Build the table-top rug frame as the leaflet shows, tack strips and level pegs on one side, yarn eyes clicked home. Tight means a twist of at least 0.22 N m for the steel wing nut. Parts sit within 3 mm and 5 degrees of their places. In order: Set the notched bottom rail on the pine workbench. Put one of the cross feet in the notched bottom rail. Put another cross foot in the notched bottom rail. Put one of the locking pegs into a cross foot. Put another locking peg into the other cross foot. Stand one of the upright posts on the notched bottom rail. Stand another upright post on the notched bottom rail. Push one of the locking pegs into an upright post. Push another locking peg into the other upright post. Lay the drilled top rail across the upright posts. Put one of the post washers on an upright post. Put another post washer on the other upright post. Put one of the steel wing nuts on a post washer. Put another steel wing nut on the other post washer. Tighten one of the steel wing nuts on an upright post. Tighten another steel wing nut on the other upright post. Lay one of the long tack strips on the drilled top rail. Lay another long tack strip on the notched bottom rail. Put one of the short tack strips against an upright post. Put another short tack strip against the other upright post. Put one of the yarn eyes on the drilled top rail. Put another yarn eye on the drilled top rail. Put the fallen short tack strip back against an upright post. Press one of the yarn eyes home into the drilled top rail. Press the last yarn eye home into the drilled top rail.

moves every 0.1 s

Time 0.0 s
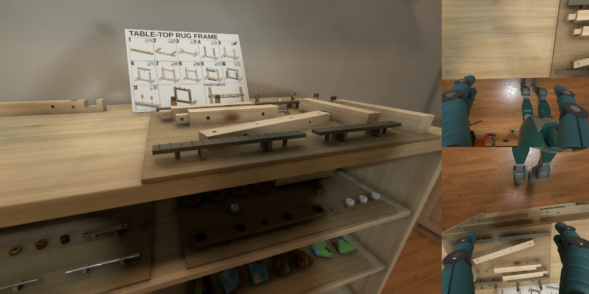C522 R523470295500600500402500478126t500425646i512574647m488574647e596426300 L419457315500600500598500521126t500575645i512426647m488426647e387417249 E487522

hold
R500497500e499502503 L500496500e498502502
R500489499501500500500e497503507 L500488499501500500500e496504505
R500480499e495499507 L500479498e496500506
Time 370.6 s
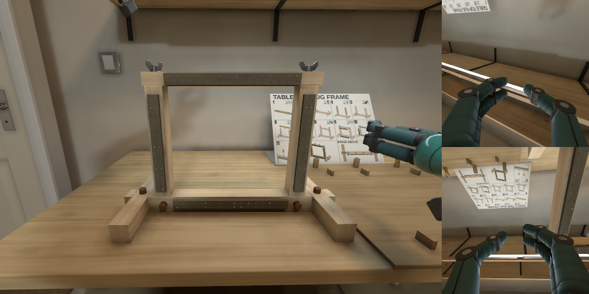C515 R572514332503493600400499503026t500478646i512521647m488521646e622465263 L470441373534490593407507535026t500522645i512479647m488479647e391453272 E500515

L483483509495480483500
L483489505494480484500
L482494501493481485500
L482500498492482485500
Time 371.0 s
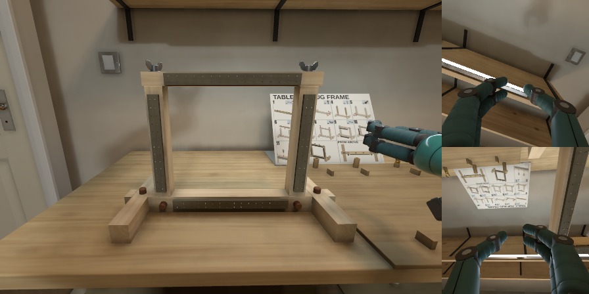C515 R572514332503493600400499503026t500478646i512521647m488521646e622465263 L462436376504494600406532506026t500522645i512479647m488479647e397451276 E500515

L480509495491482484500
L479517493489482484500
L477523491487482484500e507499504
L477528488487483484500e504498502
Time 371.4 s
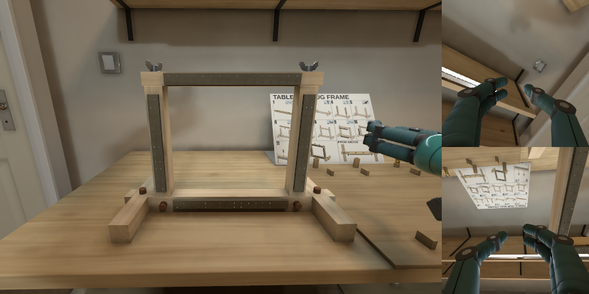C515 R572514332503493600400499502026t500478646i512521647m488521646e622465263 L452443373478513597418552475026t500522645i512479647m488479647e401451279 E500515

L477530486487483485500e502500501
L479531484487484487500e501502501
L481529482488484488500e501501501
L484527482489485489500e501501501
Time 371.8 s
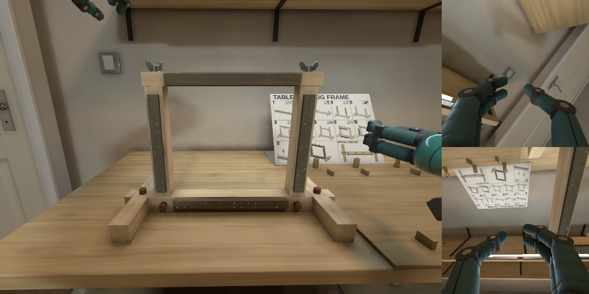C515 R572514332503493600400499502026t500478646i512521647m488521646e622465263 L442457366461537585440559447026t500522645i512479647m488479647e401451279 E500515

L486523482490487491500e500501500
L488519483491489493500e500501500
L490516485492490495500e500502501
L492513488494492496500e500501501
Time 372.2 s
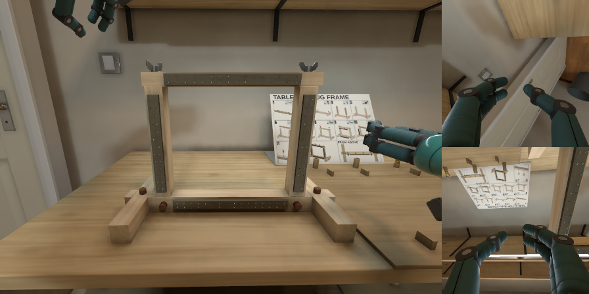C515 R572514332503493600400499502026t500478646i512521647m488521646e622465263 L437465359453551573455557431026t500522645i512479647m488479647e401452279 E500515

L495509490496494497500
L496505492497495498500
L498504496
hold
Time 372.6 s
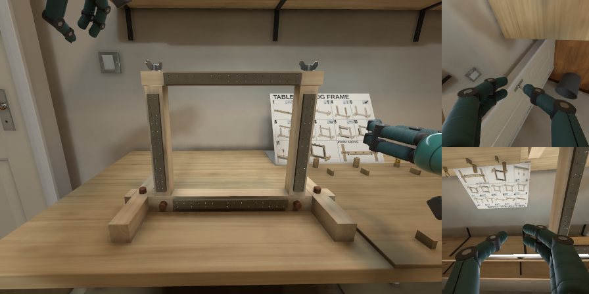C515 R572514332503493600400499502026t500478646i512521647m488521646e622464263 L435469355450557565464555424026t500522645i512479647m488479647e401452279 E500515

L500500500
hold
hold
B501499499
B502497498
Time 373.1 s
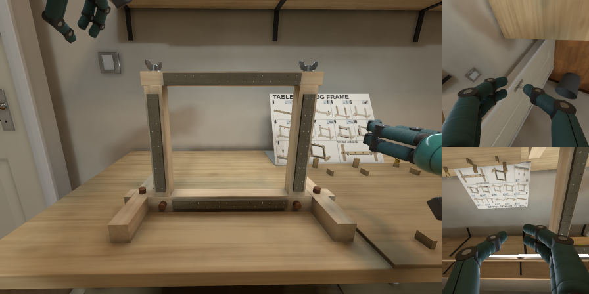C515 R572514332503493600400499502026t500478646i512521647m488521646e622464263 L435469355450557565464555424026t500522645i512479647m488479647e401452279 E500515

B505494495
B507491492
B510488488
B512484485
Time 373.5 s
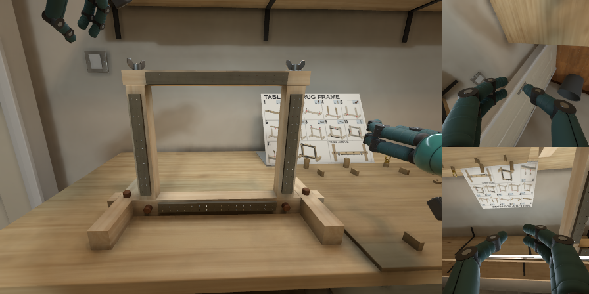C515 R572514332503493600400499503026t500478646i512521647m488521646e622464263 L435469355450557565464555424026t500522645i512479647m488479647e401452279 E500515

B515481483
B517478481
B519476478
B521473476
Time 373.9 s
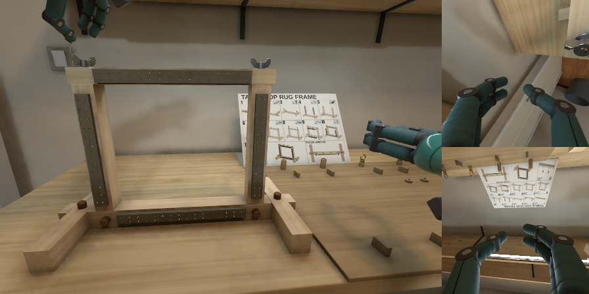C515 R572514332503493600400499502026t500478646i512521647m488521646e622464263 L435469355450557565464555424026t500522645i512479647m488479647e401452279 E500515

B523471474
B524469472
B526467470
B527465468
